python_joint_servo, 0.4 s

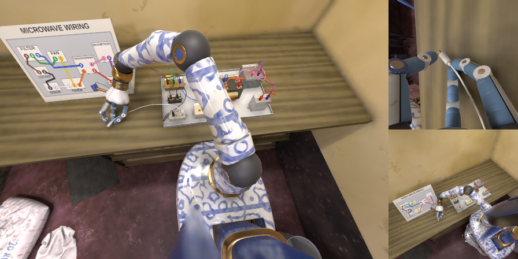R joints -19 53 33 79 21 62 70, 352 462 869, -55 45 -70, 54 -45 -71, 17, tips 0 -36 147, 6 3 148, -7 3 148. Torso joints 455. Base. Head -7 66. Camera -1 144 1456, 41 -5 -91, -12 -99 0
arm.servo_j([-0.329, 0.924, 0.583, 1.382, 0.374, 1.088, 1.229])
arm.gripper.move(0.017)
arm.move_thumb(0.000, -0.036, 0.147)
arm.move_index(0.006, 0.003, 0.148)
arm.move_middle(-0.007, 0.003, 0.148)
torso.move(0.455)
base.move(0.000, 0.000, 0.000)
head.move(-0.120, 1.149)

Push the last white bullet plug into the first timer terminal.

arm.gripper.move(0.000)
arm.move_thumb(0.000, -0.028, 0.147)
arm.move_index(0.001, 0.000, 0.146)
arm.move_middle(-0.002, 0.001, 0.147)
